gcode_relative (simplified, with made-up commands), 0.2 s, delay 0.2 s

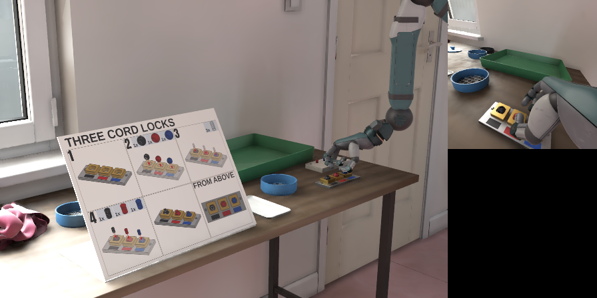R 544 30 29, 35 43 -83, 81 -59 4, 9, tips 17 30 106, 18 65 108, 7 43 74. Base. Camera 551 1752 563, 18 -95 -27, -98 -18 0

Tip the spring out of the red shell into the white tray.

G91 G1 X-0.2 Y0.7 Z-2.9 A0.0 B0.0 C0.0 S9.3
